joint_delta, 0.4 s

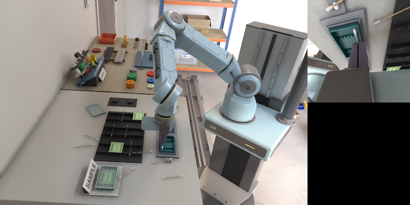R joints -122 -57 -106 115 -86 75 -15, 507 -85 37, 1 0 -100, 65 -76 1, 1. Torso joints 535. Camera 1060 328 639, -64 -54 -54, -67 74 5

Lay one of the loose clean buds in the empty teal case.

R497507501493508510516509
